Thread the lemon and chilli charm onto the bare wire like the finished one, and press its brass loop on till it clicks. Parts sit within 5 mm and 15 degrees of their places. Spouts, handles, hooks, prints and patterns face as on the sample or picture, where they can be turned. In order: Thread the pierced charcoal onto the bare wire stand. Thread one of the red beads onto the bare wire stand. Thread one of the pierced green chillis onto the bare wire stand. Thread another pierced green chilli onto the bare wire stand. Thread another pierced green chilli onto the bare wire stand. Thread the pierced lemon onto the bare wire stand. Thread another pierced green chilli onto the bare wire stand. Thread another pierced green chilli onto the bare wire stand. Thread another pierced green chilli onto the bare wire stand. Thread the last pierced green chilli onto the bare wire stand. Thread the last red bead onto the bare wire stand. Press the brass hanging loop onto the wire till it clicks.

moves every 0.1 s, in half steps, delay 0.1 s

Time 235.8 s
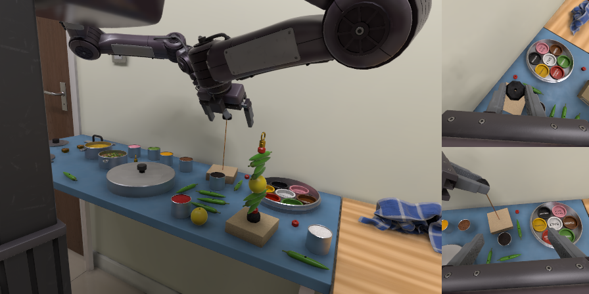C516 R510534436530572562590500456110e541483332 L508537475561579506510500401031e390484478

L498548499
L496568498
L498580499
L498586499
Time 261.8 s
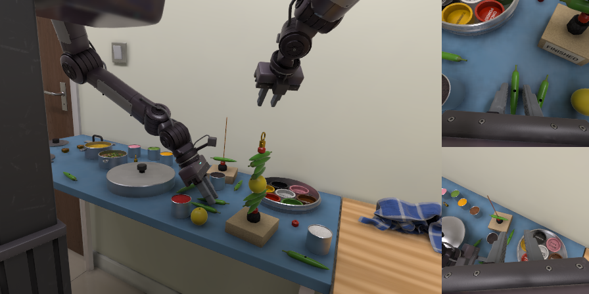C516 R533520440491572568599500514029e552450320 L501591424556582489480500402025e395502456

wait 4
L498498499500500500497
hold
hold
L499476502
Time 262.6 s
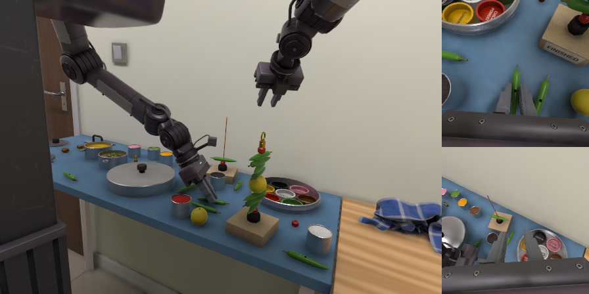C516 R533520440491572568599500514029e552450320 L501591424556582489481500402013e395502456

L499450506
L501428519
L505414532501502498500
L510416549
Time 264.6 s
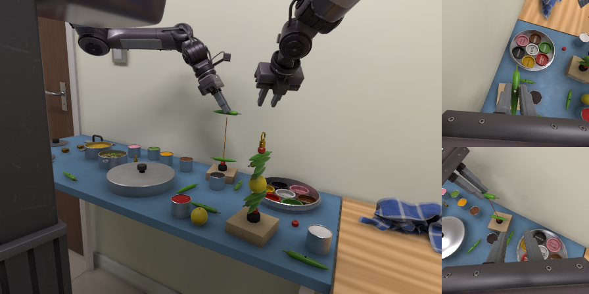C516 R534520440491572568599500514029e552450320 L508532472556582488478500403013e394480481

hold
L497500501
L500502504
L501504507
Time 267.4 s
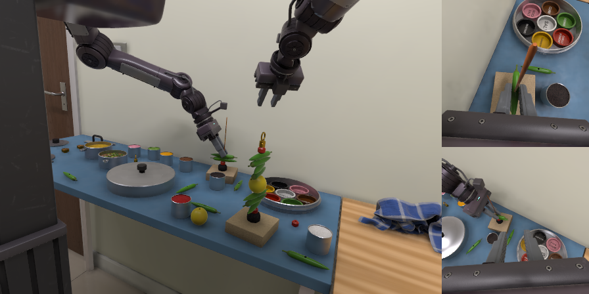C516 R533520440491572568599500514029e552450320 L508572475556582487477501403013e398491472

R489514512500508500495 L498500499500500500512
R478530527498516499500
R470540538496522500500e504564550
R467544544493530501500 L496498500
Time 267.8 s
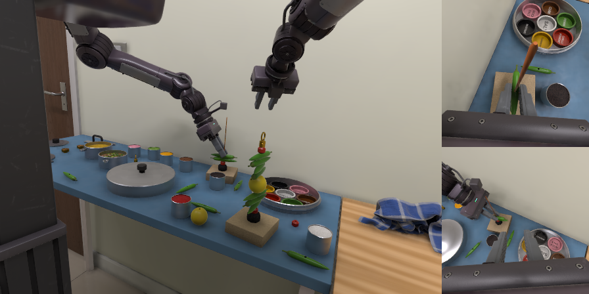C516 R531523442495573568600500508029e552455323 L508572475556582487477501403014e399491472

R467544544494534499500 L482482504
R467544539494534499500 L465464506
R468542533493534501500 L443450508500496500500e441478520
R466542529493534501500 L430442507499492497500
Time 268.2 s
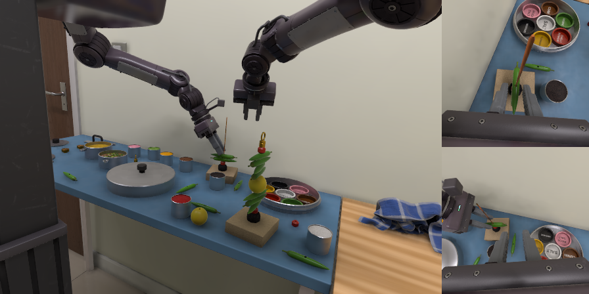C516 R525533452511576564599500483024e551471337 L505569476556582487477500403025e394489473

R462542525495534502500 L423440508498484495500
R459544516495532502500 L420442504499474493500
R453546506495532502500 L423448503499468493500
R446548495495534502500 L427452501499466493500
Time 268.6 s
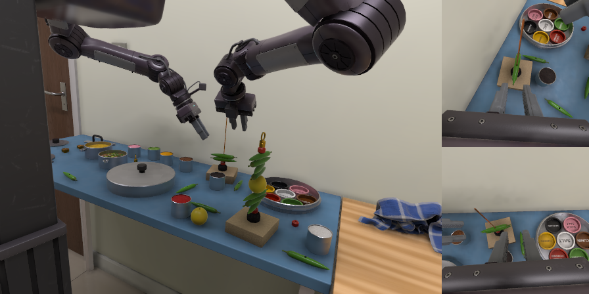C516 R517544458525579555591500459024e544485349 L488556478560580495490501400025e373483474

R435548481496530503500 L429454500500466491500
R428548470496522503500 L428456499500468491500
R423550465499512502500 L427456501500468491500
R422552464 L427454501502468492500
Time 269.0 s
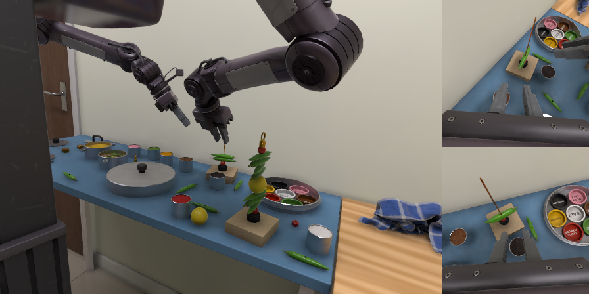C516 R505553456534582547581500441024e538491360 L474547478563577509513501401025e353473470

R426552464 L429458500502472492500
R429554463 L439462499503478495500
R439556469 L454470497502484496500
R456554476e472510535 L470480497501490498500
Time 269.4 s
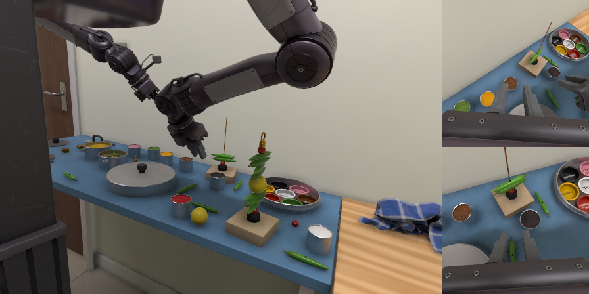C516 R488565448536582545579500438024e535491372 L458537479564573524535500406025e340456467

R476546485e479510522 L485490499
R490534492e484508509
R496518495e491506500
Re496504498
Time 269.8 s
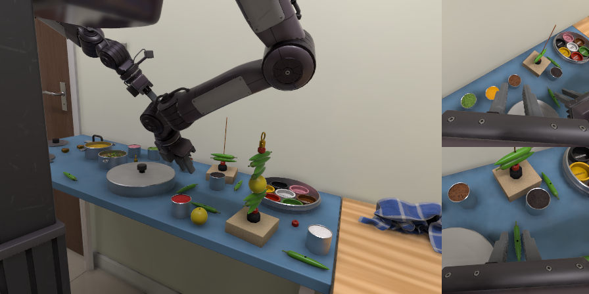C516 R480577445536582545579500438024e530492378 L452533479563572528541500409025e338450467

hold
hold
hold
hold
R502500496 L502500496
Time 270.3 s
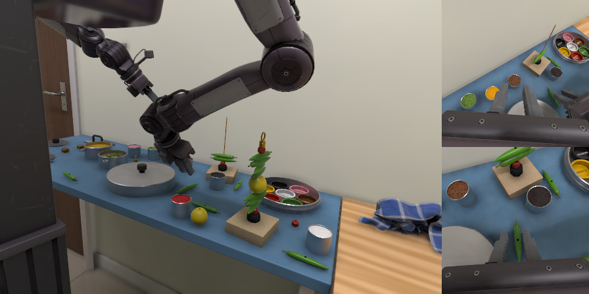C516 R479577445535582545579500438024e530493378 L452533479563572528541500409025e338450467

hold
R502498496
L500498496
hold
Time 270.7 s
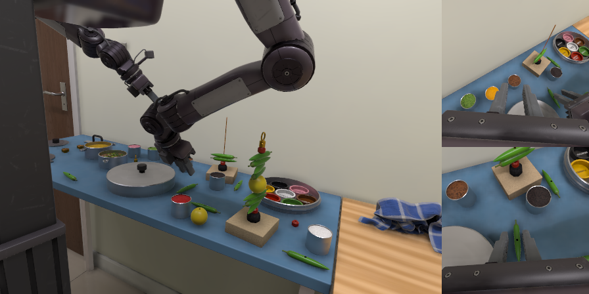C516 R480577444535582545579500438024e530493378 L452533478563572528541500409025e338451467

hold
R501518498
R501538498
R502548496
R502548496
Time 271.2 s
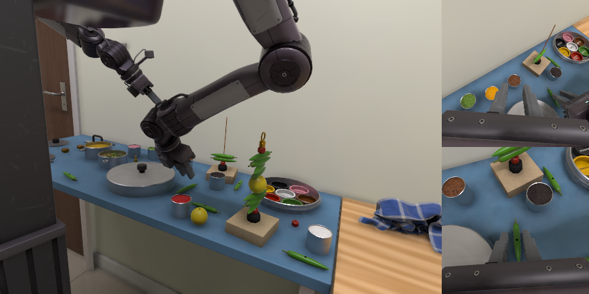C516 R480582445535582545579500438024e528494379 L452533478563572528541500409025e338451467

R500538496
R502526496
R499514497
hold
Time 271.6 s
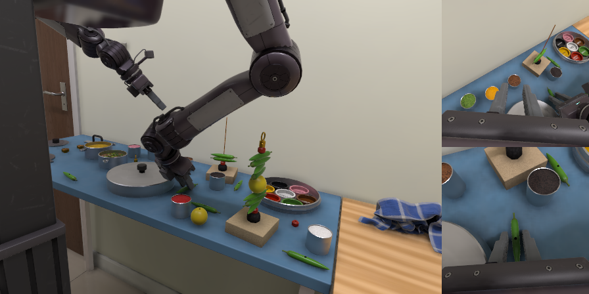C516 R480590444535582545579500438024e525496379 L452533478563572528541500409025e338450467

hold
hold
R502498496500502500487
hold
R501500498500500500500
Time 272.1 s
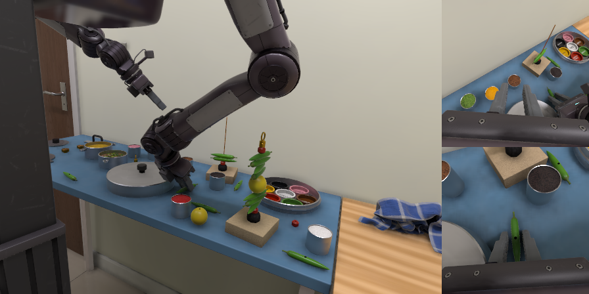C516 R480591444536582545578500438024e524496379 L452533478563572528541500409025e338451467

hold
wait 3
R499498497500500500497
hold
hold
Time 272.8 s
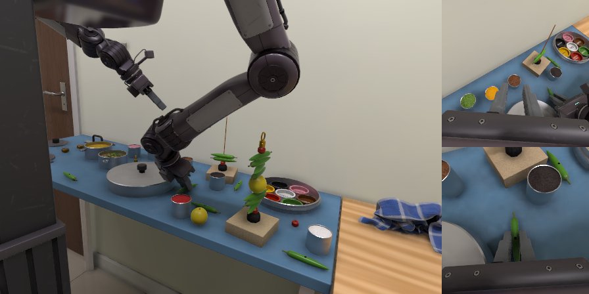C516 R480591444535582545578500438013e524496379 L452533478563572528541500409025e338451467

hold
R503476499
R505450503500498500500e525482500
R508432511500492500500
R511428517500484500500
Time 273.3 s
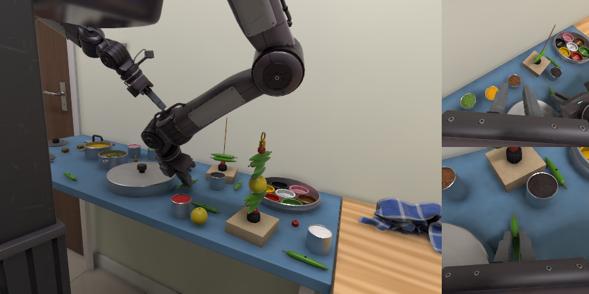C516 R480586445535582545579500439013e527494379 L452533478563572528541500409025e338450467

R514434524500474500500
R516446529500466500500
R516456529500464500500
R516464529500464500500
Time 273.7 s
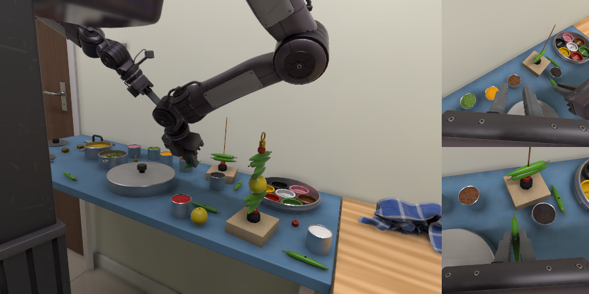C516 R483571451526582550589500454013e536488376 L452533478563572528540500409025e338450467

R515470531502466501500e530470496
R516472529502466501500e529466502
R516474529500464500500
R515476527500464500500
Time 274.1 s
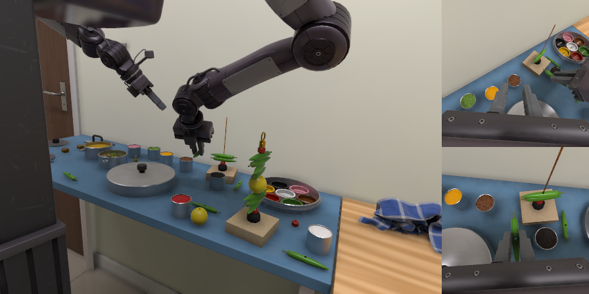C516 R487564458511582556598500480013e543481374 L452533478563572528541500409025e338450467

R515476527500464500500
R515476527500464500500
R514476524500466500500
R514474521500466500500
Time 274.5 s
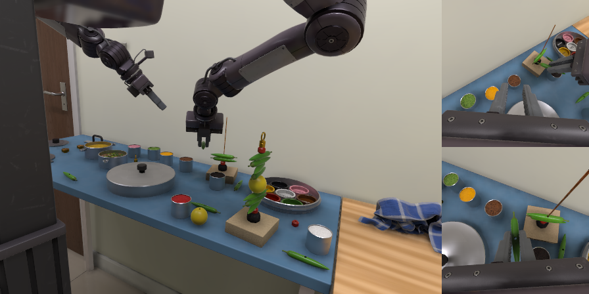C516 R490559464495582557600500508013e548475374 L452533478563572528541500409025e338450467

R513470518500464500500e517464511
R513466514500464500500e516462513
R511464508500464500500e514464508
R509462505499464502500e512466507
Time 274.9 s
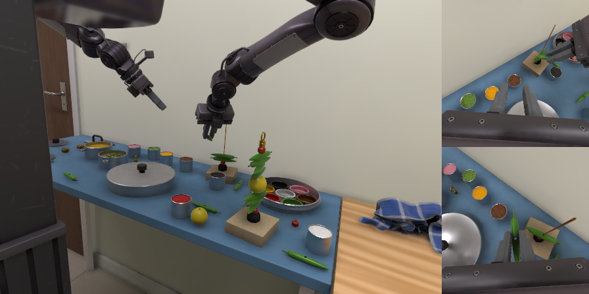C516 R493553469480582553594500535013e551467376 L452534478563572528541500409025e338450467

R506460497499466502500e511468506
R503460490500466500500e511466506
R500458484502464501500
R500458479500464500500
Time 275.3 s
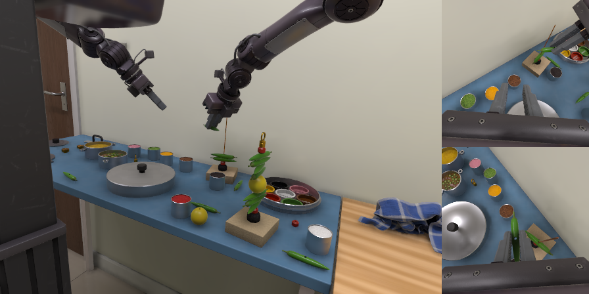C516 R494544469466582546581500559013e554460377 L452533478563572528541500409025e338450467

R503458481500464500500
R511460488500464500500
R525468500500464500500
R534476514500466500500
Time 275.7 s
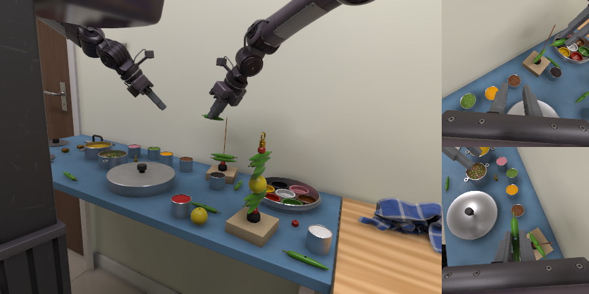C516 R495535466455582535561500579013e556453377 L452533478563572528541500409025e338450467

R537488520500468500500
R534496521500472500500
R526500519500480500500
R519500515500488500500
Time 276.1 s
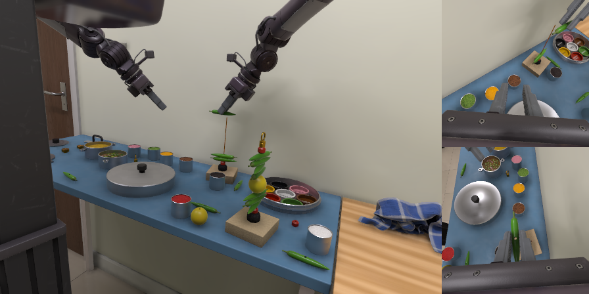C516 R502532470448582524542500591013e554448385 L452533478563572528541500409025e338450467

R511502504500494500500
hold
hold
hold
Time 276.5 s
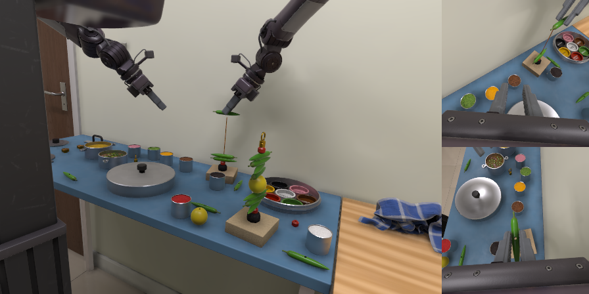C516 R506533473446582519534500594013e552447388 L452533478563572528541500409025e338450467

R501498498
R501500503
R502502505
R503502506
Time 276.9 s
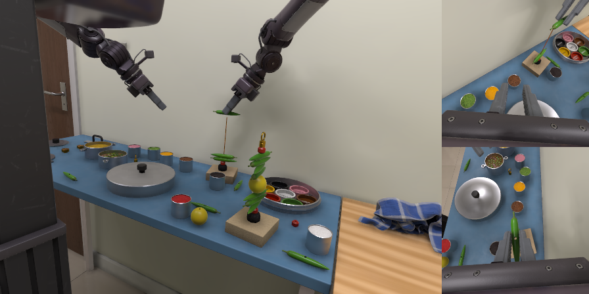C516 R506533473446582520534500594013e552447389 L452533478563572528541500409025e338450467

R501502507
R502502505
R503504504
R502508501
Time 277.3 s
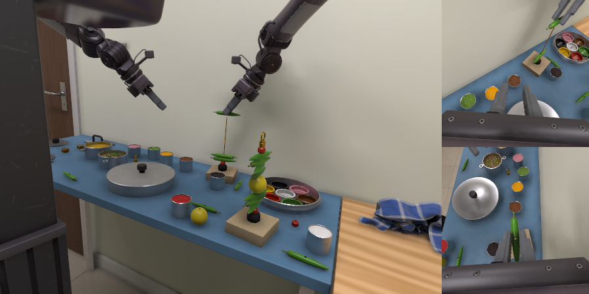C516 R506534475446582520534500594013e551447391 L452533478563572528541500409025e338450467

R501510498
R499510497
R500508496
R500504496
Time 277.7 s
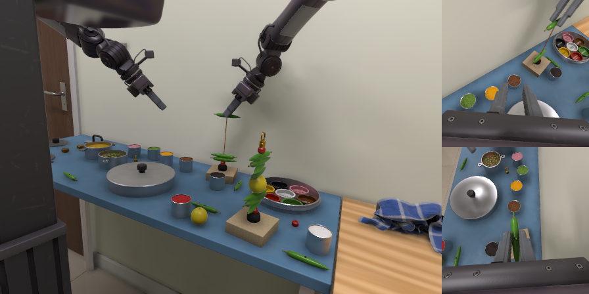C516 R507536476446582520534500594013e550448392 L452533478563572528541500409025e338450467

hold
hold
R500520496
R500542496
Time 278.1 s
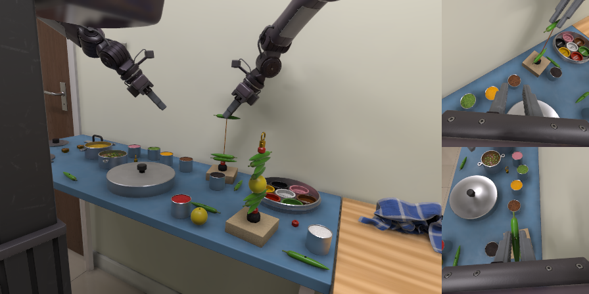C516 R507537476446582520534500594013e550449392 L452533478563572528541500409025e338450467

R500560496
R501572498
R501580498e472536526
R499580497
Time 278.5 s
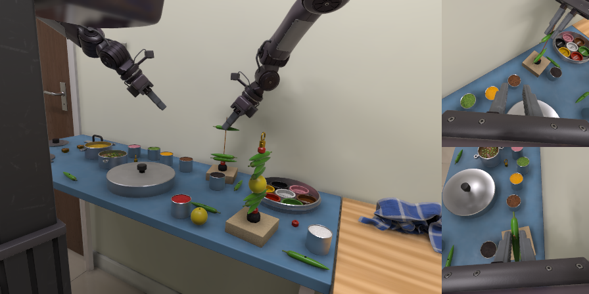C516 R507549476446582519534500594013e547455394 L452533478563572528541500409025e338450467

R500570496501500498500
R500560496
R499544497
R499528497
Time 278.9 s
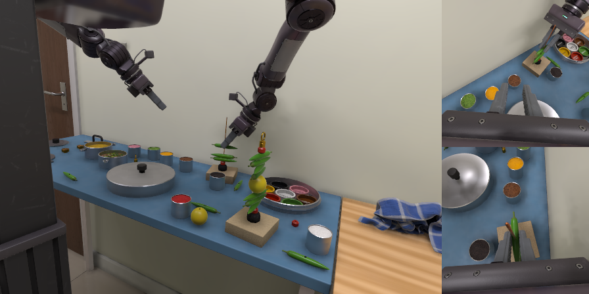C516 R507565476446582519534500594013e541463398 L452533478563572528541500409025e338450467

R501512498
hold
hold
R500500496500500500540
R500500496500500500540
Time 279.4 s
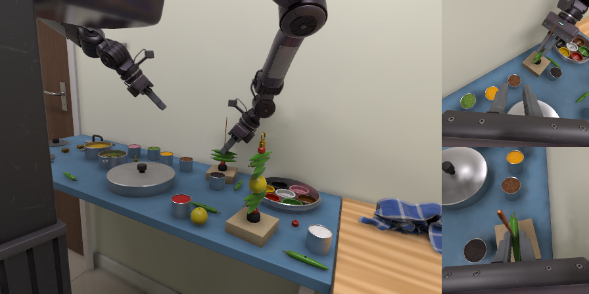C516 R507569476446582520534500594013e539465399 L452533478563572528541500409025e338450467

R500500496500500500540
R500500496500500500540
hold
hold
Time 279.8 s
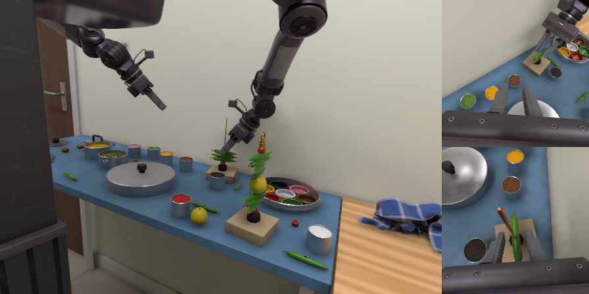C516 R507569476446582519534500594043e539465399 L452533478563572528541500409025e338450467

hold
hold
R502494496
R509474496
R515450493
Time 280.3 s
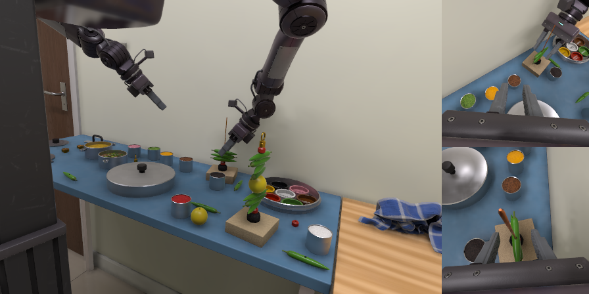C516 R507569476446582519534500594054e539465399 L452533478563572528541500409025e338450467

R525426488500504500500
R531410485500508500500
R535402485500512500500
R533400482500518500500e542448448
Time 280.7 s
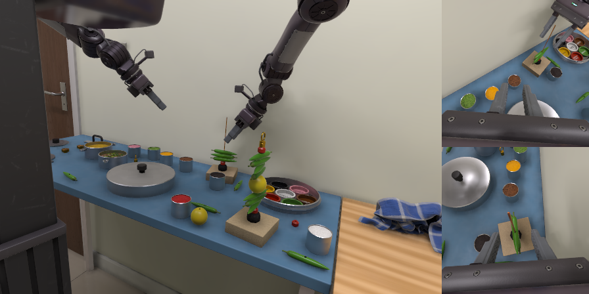C516 R512554474447582521537500593054e547457392 L452533478563572528540500409025e338450467

R526406469499522502500
R515416451499524502500
R496450427500526500500
R478480411502528501500
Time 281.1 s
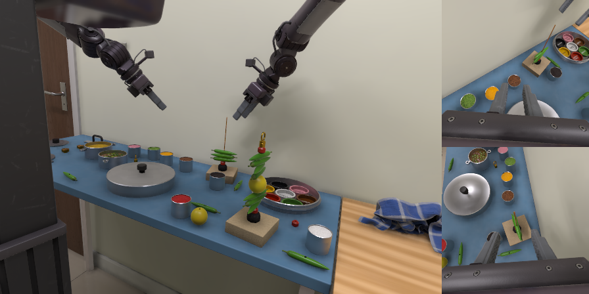C516 R518533468451582529552500585054e557447376 L452533478563572528540500409025e338450467

R465504401501528503500
R461512404499528502500e504504404
R461516405500528500500e498498412
R461516405500528500500
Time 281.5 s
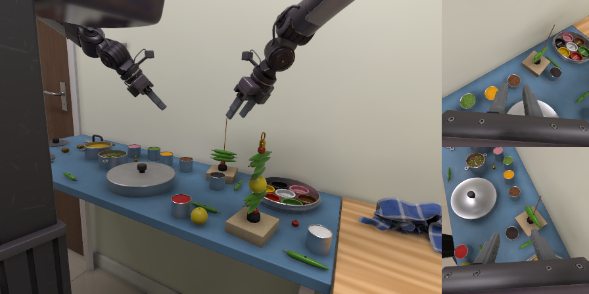C516 R513532450458582539568500574054e560448352 L452533478563572528540500409025e338450467

R461516404500528500500
R461516404500526500500
R461516404500524500500
R461518404499522502500
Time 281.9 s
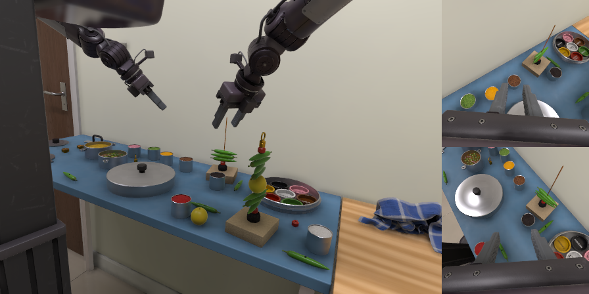C516 R504536426469582548584499555054e557448332 L452533478563572528541500409025e338450467

R463522405501520503500
R463532409502516501500
R469554424501510498500
R476576444
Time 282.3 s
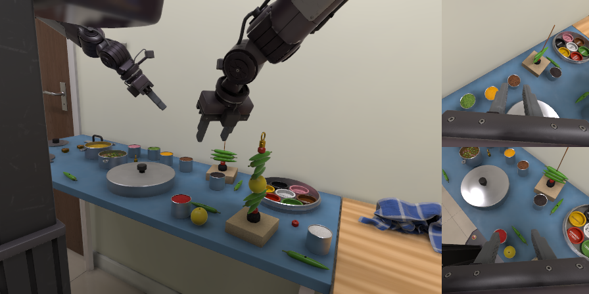C516 R495541405476582552591500541054e551445316 L452533478563572528540500409025e338450467

R488592468500500500500
R497600489e515562556
R497594496e511560559
R498580499
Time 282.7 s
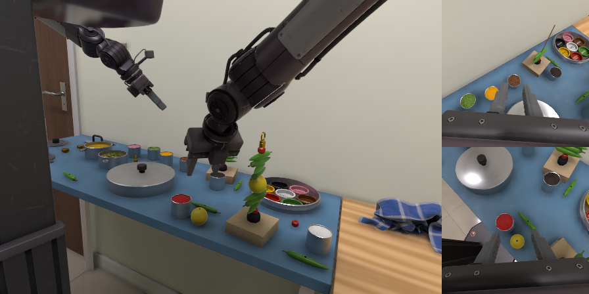C516 R492561397477582552592500540054e552455323 L452533478563572528541500409025e338451467

R497560496
R499538497
R499520497
hold
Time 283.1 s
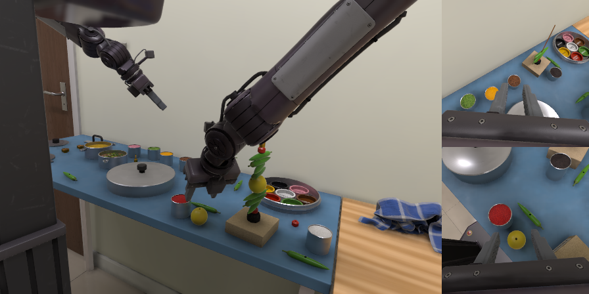C516 R492575397477582552592500540054e552464330 L452533478563572528541500409025e338450467

hold
hold
R500516500
R497536501
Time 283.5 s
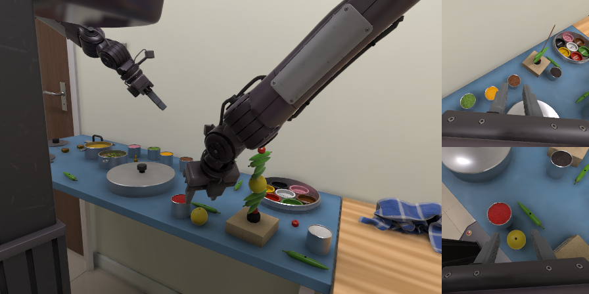C516 R492576397477582552592500540054e552465331 L452533478563572528541500409025e338450467

R497548501
R500548500
R498538499
R498526499e497518519
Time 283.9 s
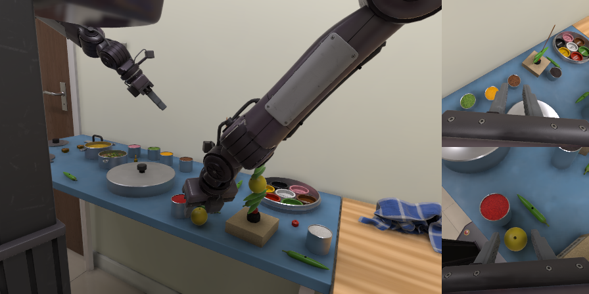C516 R492585398477582552592500540054e550471335 L452533478563572528541500409025e338450467

R499514497
hold
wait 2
R499500497500500500484
hold
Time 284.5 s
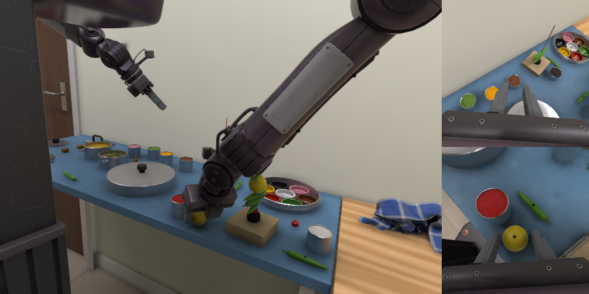C516 R492589398477582552592500540054e550474337 L452533478563572528541500409025e338451467

hold
R498498499
hold
hold
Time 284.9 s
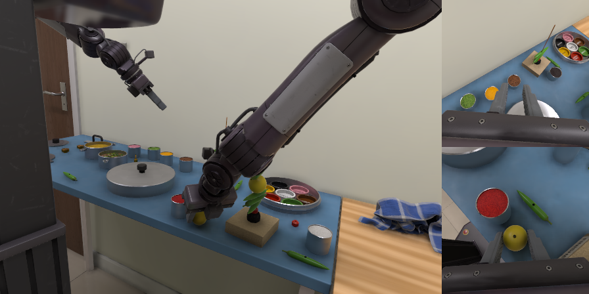C516 R492589398477582552592500540040e550474337 L452533478563572528541500409025e338451467

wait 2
R500476500
R498452499
R495428502
R490412506
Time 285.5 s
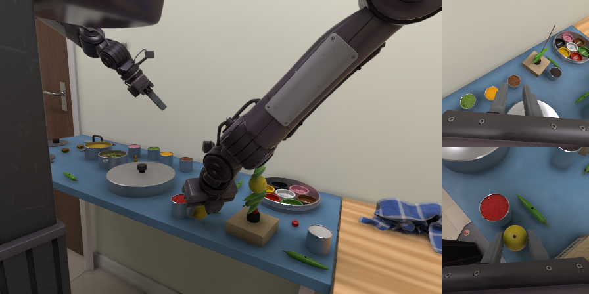C516 R492584398477582552592500540039e551470335 L452533478563572528541500409025e338451467

R484404512
R477404517
R475410529e508466490
R479416543
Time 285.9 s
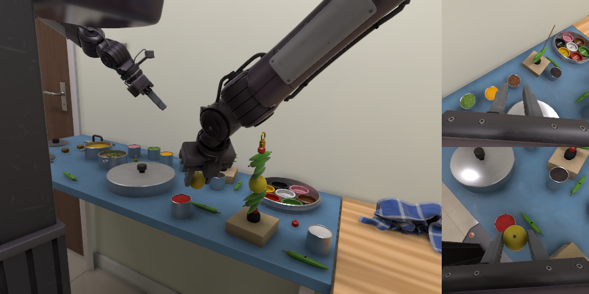C516 R489566400477582552592500540039e553460327 L452533478563572528541500409025e338451467

R490428560
R503438574
R512450582
R519458586
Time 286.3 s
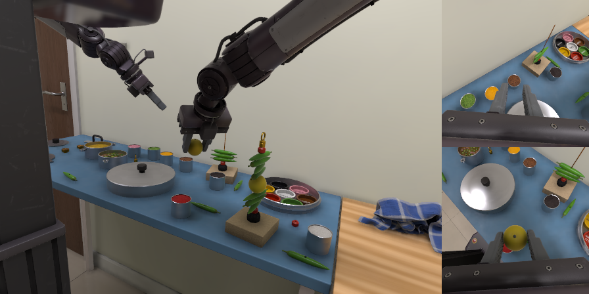C516 R487547414477582552592500540039e555456331 L452533478563572528541500409025e338451467

R524462586e516494570
R525464587
R524464589
R525464587
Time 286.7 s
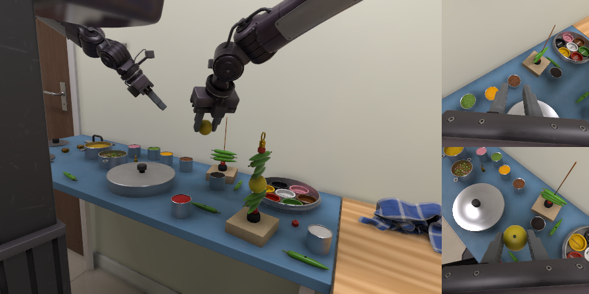C516 R492539434477582552592500540039e558455345 L452533478563572528541500409025e338450467

R527468588
R527472588e500488571
R531478590e496490571
R534484587e492494564
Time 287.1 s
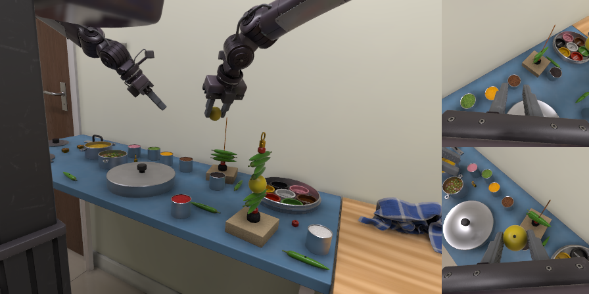C516 R497532451477582552592500540039e559454360 L452533478563572528541500409025e338450467

R532492575e491496554
R529498564
R522502546
R518502530
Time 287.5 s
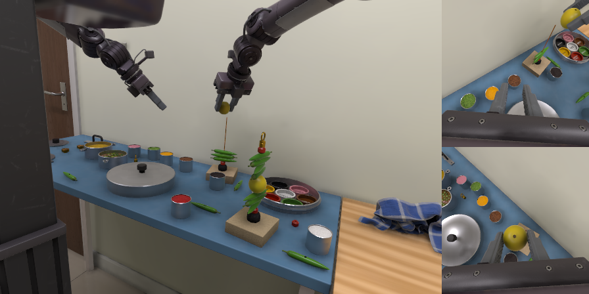C516 R504530470477582552592500540039e557453372 L452533479563572528541500409025e338450467

R508500514
hold
R500498496
hold
